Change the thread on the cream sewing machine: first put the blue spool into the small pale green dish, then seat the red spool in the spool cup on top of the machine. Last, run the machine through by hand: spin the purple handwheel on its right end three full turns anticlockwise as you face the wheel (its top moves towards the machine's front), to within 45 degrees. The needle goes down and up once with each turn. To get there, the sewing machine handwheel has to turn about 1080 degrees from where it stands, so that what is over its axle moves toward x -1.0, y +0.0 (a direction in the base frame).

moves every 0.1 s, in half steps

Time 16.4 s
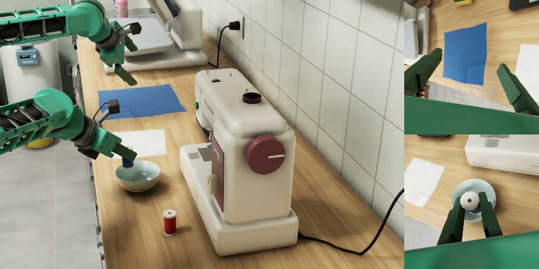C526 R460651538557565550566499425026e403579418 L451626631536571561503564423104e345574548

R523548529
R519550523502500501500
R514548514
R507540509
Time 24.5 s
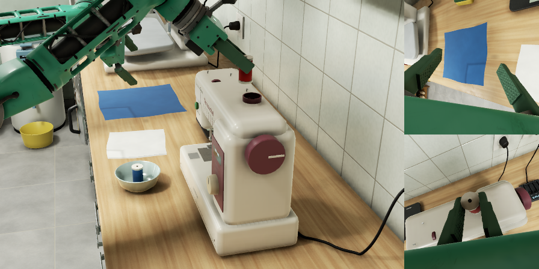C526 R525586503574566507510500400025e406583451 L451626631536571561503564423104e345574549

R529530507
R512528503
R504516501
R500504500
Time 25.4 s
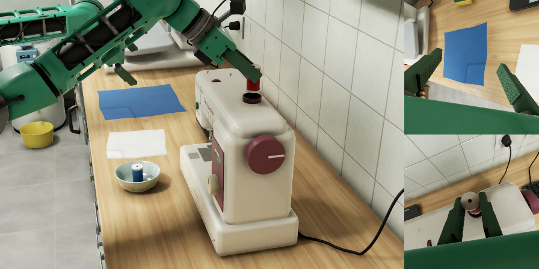C526 R529591504575566507510500400025e407584452 L451626631536571561503564423104e345574548

R498512499
R498512499
R500512500
R499512502
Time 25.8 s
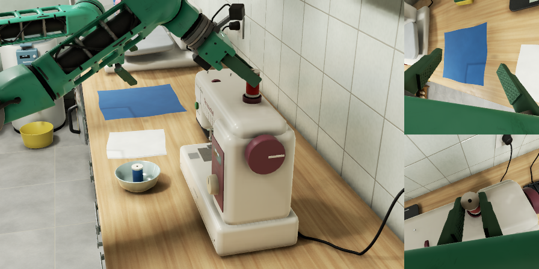C526 R529594504575566508510501400025e406584451 L451626631536571561503564423104e345574548

R500512500
R500512500
R500512500
R500512500
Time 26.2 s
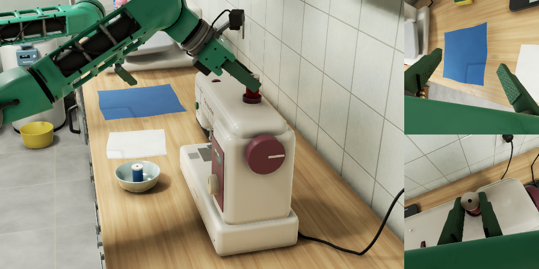C526 R529596504575566508510501400025e405584451 L451626631536571561503564423104e345574548

hold
R500500500
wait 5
R500500500500500500519
hold
hold
hold
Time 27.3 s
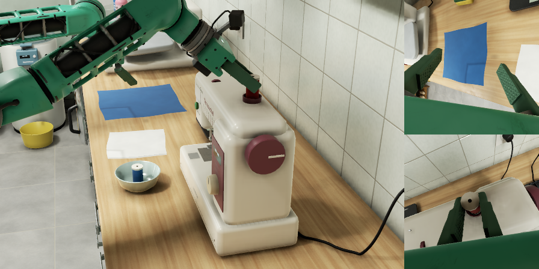C526 R529596504575566508510501400025e405584451 L451626631536571561503564423104e345574548

hold
hold
hold
hold
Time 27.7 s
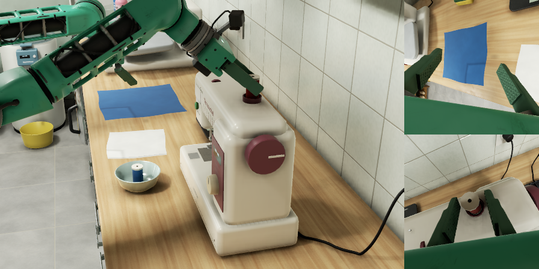C526 R529596504575566508510501400044e405584451 L451626631536571561503564423104e345574548

R498496499
R487482499
R476466495
R474454485502506505500
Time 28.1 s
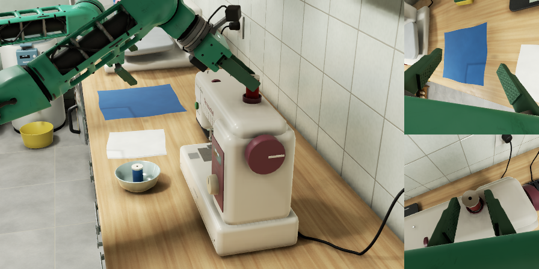C526 R526593503575566508510501400044e404584450 L451626631536571561503564423104e345574548

R478450474507512509500
R491454464511520515500
R498466456513524520500
R506470453517528522500
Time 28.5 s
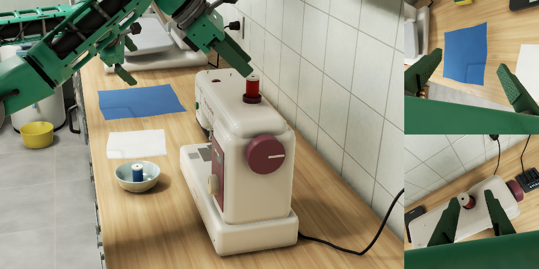C526 R524584496569572504497508400044e407582452 L451626631536571561503564423104e345574548

R509474452517528522500
R508476454516528524500
R508478458516528524500
R506484464516530524500
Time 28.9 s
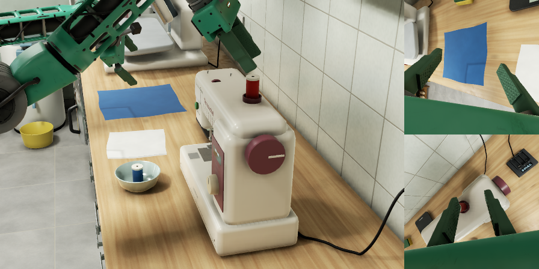C526 R525579487557582501475518405044e417580457 L451626631536571561503564423104e345574548

R504492469516528524500
R505496472515528521500
R505500472515528521500
R504506474516528524500
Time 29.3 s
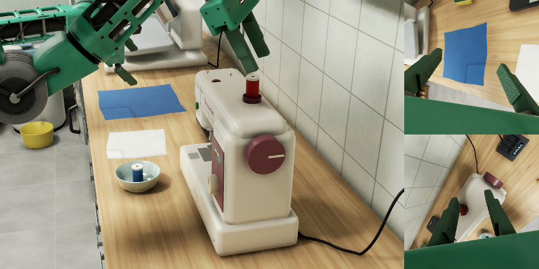C526 R526578481544590501454523414044e425577459 L451626631536571561503564423104e345574548

R506510474516528524500
R507516473517528522500
R506520474517528522500
R508524475517528522500
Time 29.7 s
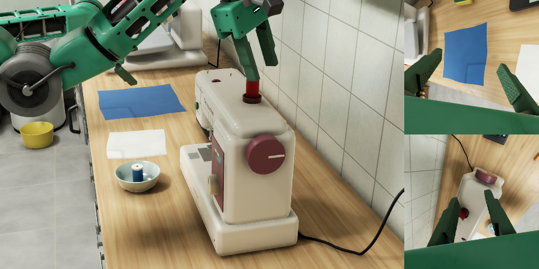C526 R527580476531595505436524427044e432574458 L451626631536571561503564423104e345574548

R510526476515528521500
R509532478515528521500e521484491 Le500502500
R509536478517528522500e517478490 Le500504500
R510542476517528522500e520484488
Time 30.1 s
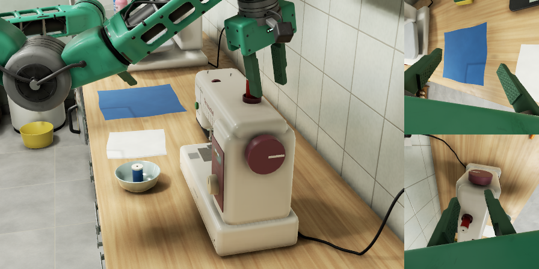C526 R529587471515598512418519446044e437570456 L451626631536571561503564423104e345574548

R512544477517526522500e522496487
R511550478517526522500e524502488
R513552479517528522500
R513558479515528521500
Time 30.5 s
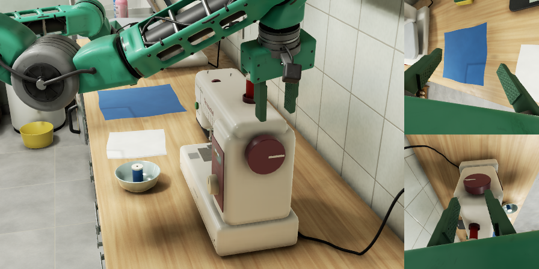C526 R531597466503597523407511465044e442570454 L451626631536571561503564423104e345575548

R514560480515528521500
R514562482516526519500
R513558484516524519500
R512548486513522516500
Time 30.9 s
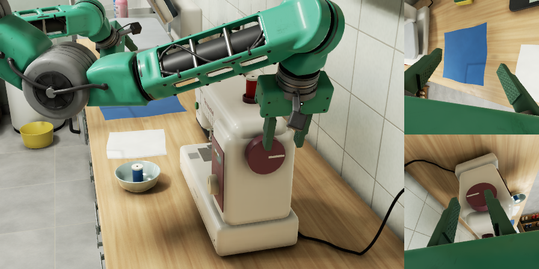C526 R534610462493594534401499484044e447572451 L451626631536571561503564423104e345575548

R510536491510520513500
R504520495505512509500
hold
hold
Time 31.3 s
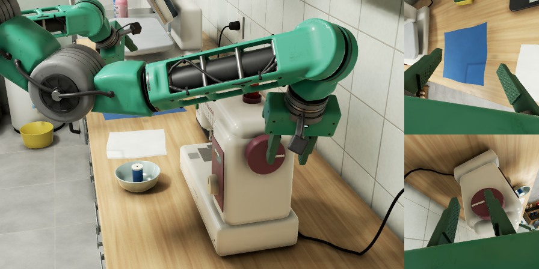C526 R536615461490592539401492493044e449572449 L451626631536571561503564423104e345575548

R500500500
R500500500501500498460
R500500506501500498460
R495502517500500500460
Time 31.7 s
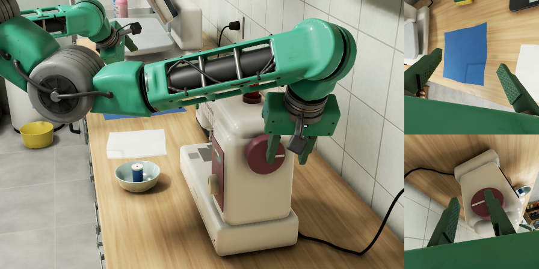C526 R535615462491592539400493493044e449573449 L451626631536571561503564423104e345575548

R494502526500498500500
R491504529
R492502525503500499460
R494502519503500499465
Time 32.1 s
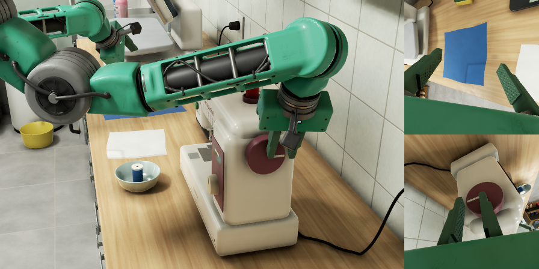C526 R534615467491591540400494493021e447574451 L451626631536571561503564423104e345575549

R497500512
hold
hold
hold
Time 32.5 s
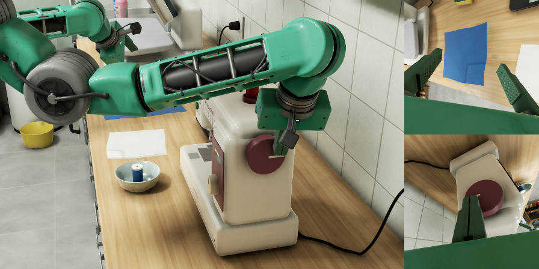C526 R534615468491591540400494492000e446574451 L451626631536571561503564423104e345575548

hold
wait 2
R501500503
R498500506
R489496506
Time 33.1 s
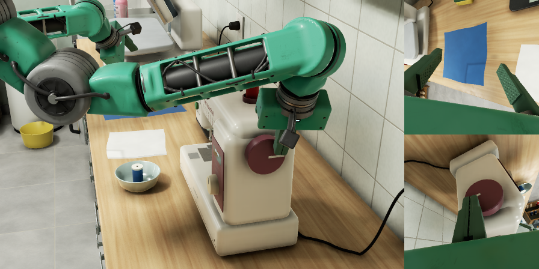C526 R534615469491591540400494492000e446574451 L451626631536571561503564423104e345575548

R477496504
R469498503
R464506503
R462516502
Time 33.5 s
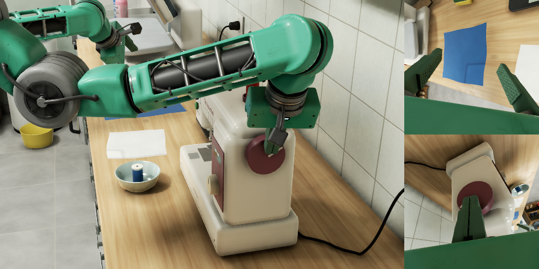C526 R529615468492592539400494493000e441576452 L451626631536571560503564423104e345575548

R467526502501500503500
R474534505
R484540507
R494540510
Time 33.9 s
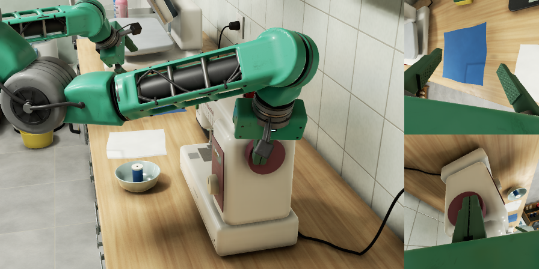C526 R524620467492592539400494492000e437578452 L451626631536571560503564423104e345575548

R504540512
R516534515
R524528516
R529518518
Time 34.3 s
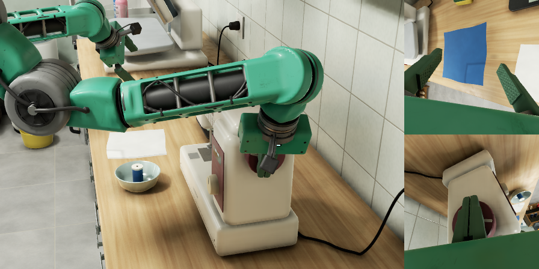C526 R527626468491592539400494492000e439579452 L451626631536571560503564423104e345575548

R531508519
R531498519
R531488519
R526478517
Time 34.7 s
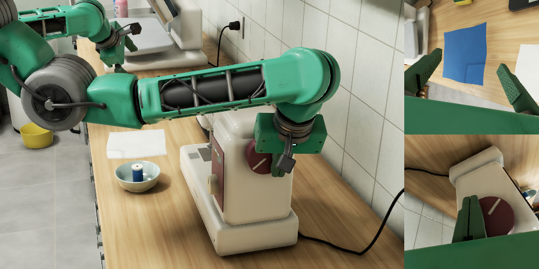C526 R534626469491592539401493492000e446577452 L451626631536571560503564423104e345575548

R517470516
R507464514
R499462513
R490468509
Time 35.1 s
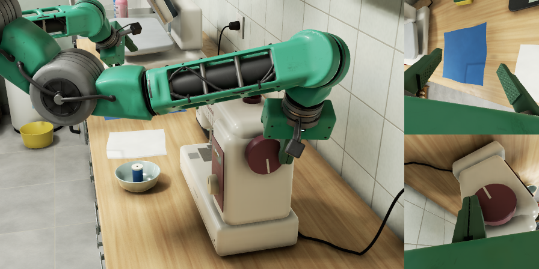C526 R536620470491592539400494492000e448575452 L451626631536571560503564423104e345575548

R488476508
R490488509
hold
hold
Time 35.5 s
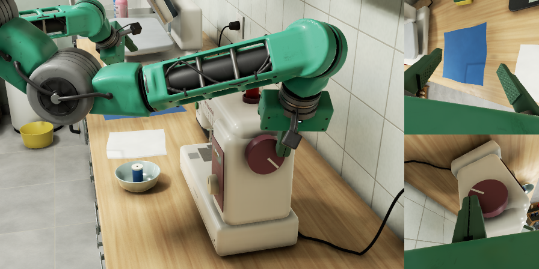C526 R535616469491592539400494493000e447574452 L451626631536571560503564423104e345575548

hold
R492496510
R484490507
R473490504
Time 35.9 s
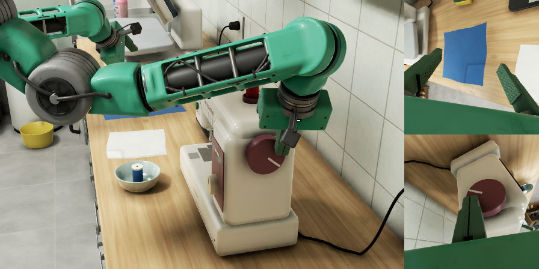C526 R534615469491592539400494493000e446575452 L451626631536571560503564423104e345575548

R462494502
R459504501
R459516501
R464528503
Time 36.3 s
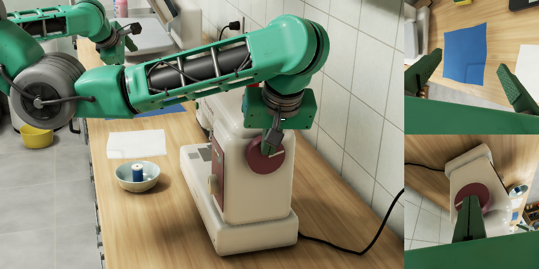C526 R527615468492592539400494493000e440577452 L451626631536571560503564423104e345575548

R472538506
R484542509
R496544511
R509540514
